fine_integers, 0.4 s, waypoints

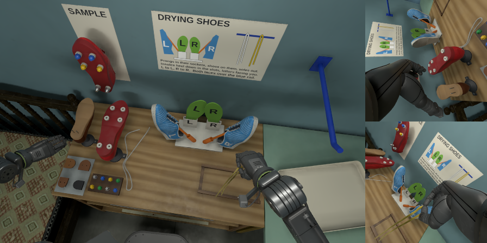R 378 -305 1266, 12 10 -99, 94 31 15, 0, tips 15 31 90, 16 43 92, 6 37 53, -8 36 47, -18 35 43. L 444 385 1092, 58 27 -77, -43 90 0, 81, tips 12 10 103, 18 -89 104, 3 -90 105, -11 -90 102, -23 -87 86. Base. Camera 151 -151 1953, 47 4 -88, 9 -100 1
37775,-30457,126561,18117,25055,2416,0,1504,3077,9049,1598,4343,9202,554,3749,5278,-833,3632,4729,-1810,3525,4280,44383,38518,109170,-5393,23929,1948,8060,1224,1036,10289,1781,-8901,10427,327,-8951,10509,-1060,-9030,10239,-2316,-8747,8562,0,0,0

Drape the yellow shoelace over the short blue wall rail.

37642,-41478,129526,18870,23020,3253,0,1591,3971,8559,1777,3452,8611,551,3751,5270,-843,3646,4756,-1778,3530,4275,44391,38524,109170,-5401,23927,1954,8060,1227,1041,10288,1788,-8843,10423,331,-8968,10507,-1055,-9027,10242,-2312,-8751,8559,1,-7,1
